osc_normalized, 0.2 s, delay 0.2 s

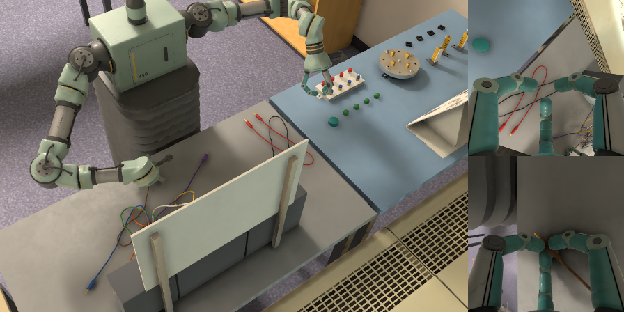R 303 -154 861, -49 29 -82, 71 -42 -57, 10, tips 0 -11 130, 12 5 132, -12 6 132. L 492 448 1088, 55 -9 -83, 82 -12 56, 26, tips 0 21 133, 18 -10 133, -18 -11 133. Base. Camera 1300 -538 2317, -49 37 -79, 57 82 3

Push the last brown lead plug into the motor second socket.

[0.000, 0.000, 0.004, 0.000, 0.000, 0.000, 1.00, 0.000, 0.000, 0.000, 0.000, 0.000, 0.000, 0.006, -0.001, 0.000, 0.000, 0.000, 0.000, 0.000, 0.000, 0.000, 0.63, 0.000, 0.000, 0.000, 0.000, 0.000, 0.000, 0.000, 0.000, 0.000, 0.000, 0.000, 0.000]
